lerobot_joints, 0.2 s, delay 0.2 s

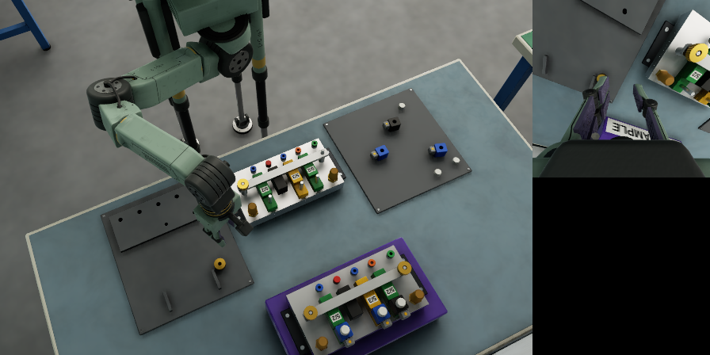R joints 73 108 -72 93 -71 106 1, 683 -193 120, 0 0 -100, -42 91 0, 39. Torso joints 574. Base. Camera 1079 -246 1149, -41 17 -90, 41 91 -2
{"j1.pos": 72.6, "j2.pos": 107.5, "j3.pos": -72.2, "j4.pos": 93.0, "j5.pos": -70.5, "j6.pos": 105.9, "j7.pos": 1.0, "grip.pos": 33, "t1.pos": 573.8, "forward.pos": 0.0, "left.pos": 0.0, "turn_left.pos": 0.0}

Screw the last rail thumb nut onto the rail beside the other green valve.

{"j1.pos": 70.9, "j2.pos": 105.6, "j3.pos": -77.4, "j4.pos": 89.0, "j5.pos": -74.4, "j6.pos": 102.1, "j7.pos": -49.5, "grip.pos": 33, "t1.pos": 573.3, "forward.pos": -0.1, "left.pos": 0.0, "turn_left.pos": 0.0}
